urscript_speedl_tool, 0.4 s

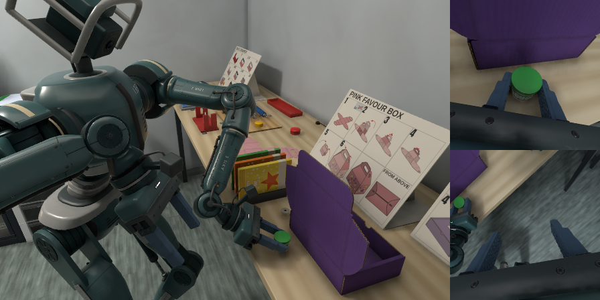R -83 362 385, 48 87 -10, -22 0 -98, 76. L 119 559 577, 87 49 -10, -12 1 -99, 40. Base. Camera 588, -2 46 89, 100 4 0

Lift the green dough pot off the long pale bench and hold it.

speedl(in_tool([0.000, 0.000, 0.000, 0.00, 0.00, 0.00]), a=5) # right
rq_move(78) # right
speedl(in_tool([0.099, 0.002, -0.148, -0.15, -0.01, 0.08]), a=5) # left
rq_move(180) # left
set_base([0.000, 0.000, 0.000])
